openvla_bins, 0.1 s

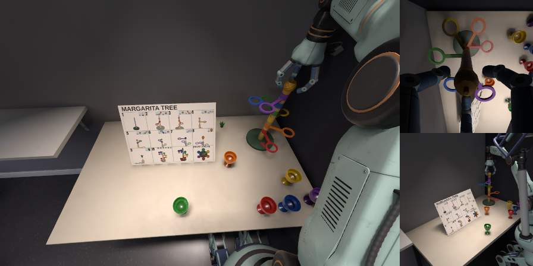R 342 -183 531, 0 62 79, -45 70 -55, 60, tips 0 -37 146, 33 19 147, -33 19 147. Base. Camera 666, 0 -62 -79

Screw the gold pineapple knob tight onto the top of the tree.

128 128 128 128 128 128 97 128 132 128 124 125 128 131 126 128 128 128 128
